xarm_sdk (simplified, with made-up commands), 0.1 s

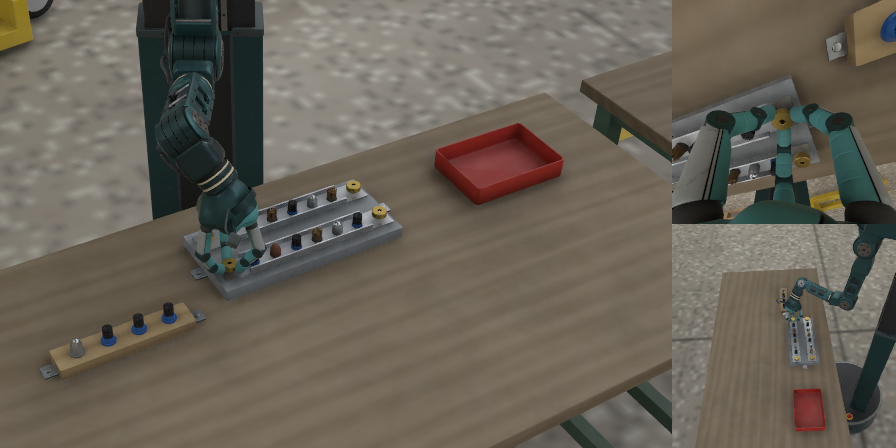R 408 45 43, 0 0 -100, -41 -91 0, 18, tips 0 -19 151, 14 8 151, -15 8 152. Base. Camera 1784 60 1229, -77 9 -63, 8 100 4
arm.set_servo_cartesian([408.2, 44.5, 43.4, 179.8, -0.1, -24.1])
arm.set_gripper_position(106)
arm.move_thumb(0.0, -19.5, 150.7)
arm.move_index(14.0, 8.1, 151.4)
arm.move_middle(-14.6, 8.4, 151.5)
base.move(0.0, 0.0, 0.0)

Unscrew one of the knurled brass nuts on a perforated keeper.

arm.set_servo_cartesian([409.8, 45.7, 44.3, 180.1, 0.3, 1.4])
arm.set_gripper_position(21)
arm.move_thumb(0.0, -14.5, 148.7)
arm.move_index(5.0, 2.1, 146.4)
arm.move_middle(-4.6, 2.4, 146.5)
